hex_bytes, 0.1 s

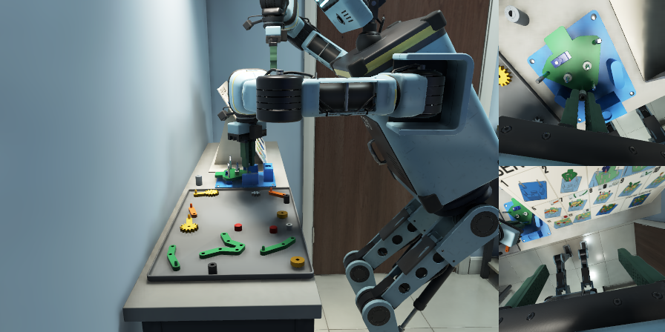R 78 36 1352, 0 100 0, 5 0 100, 110. L -11 300 1125, 0 100 1, 72 0 69, 12. Base. Camera 1181, -1 27 96, 100 3 0

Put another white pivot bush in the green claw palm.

80080080080080080000080080181D800800800FFF800800800
